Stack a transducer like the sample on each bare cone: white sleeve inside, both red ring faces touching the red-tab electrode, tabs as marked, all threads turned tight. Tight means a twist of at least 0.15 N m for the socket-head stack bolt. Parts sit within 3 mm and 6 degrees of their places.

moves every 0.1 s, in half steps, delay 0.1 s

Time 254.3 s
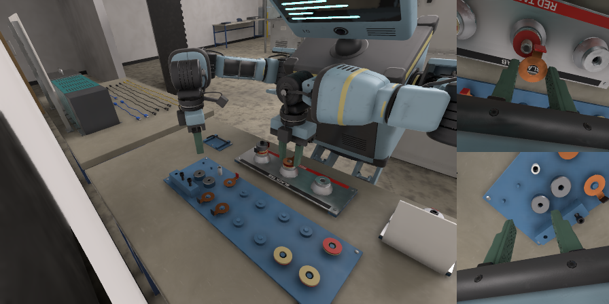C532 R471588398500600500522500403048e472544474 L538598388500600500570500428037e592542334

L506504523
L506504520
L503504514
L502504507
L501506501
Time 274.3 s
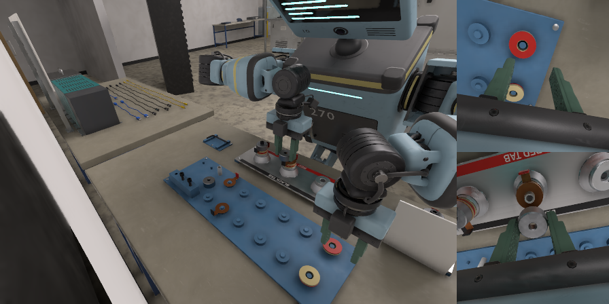C532 R535595389500600500568500427038e484544447 L548604319500600500568500427048e625551318

R517508514
R516508515
R513508512
R509506508
R504506504
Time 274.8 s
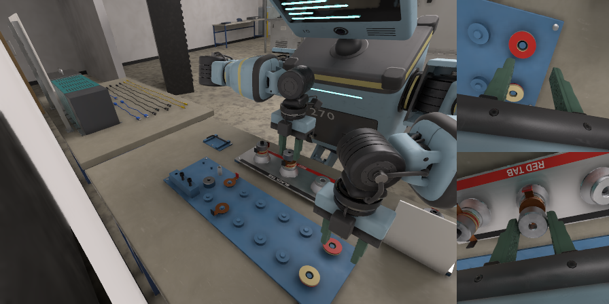C532 R539597393500600500568500427038e484545446 L548604319500600500568500427048e625551318

R501506501
R500508500
R500510500
hold
R500502500
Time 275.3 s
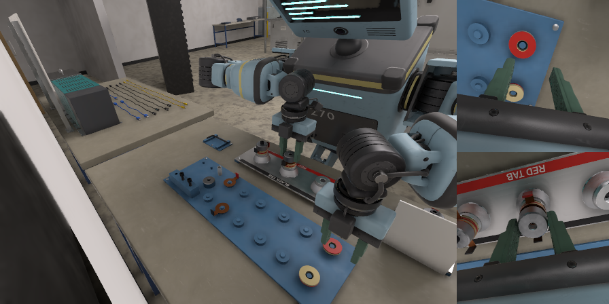C532 R539600393500600500568500427038e483546446 L548604319500600500568500427048e625551318

R500504500
R500508500
hold
hold
R500500500500500500510
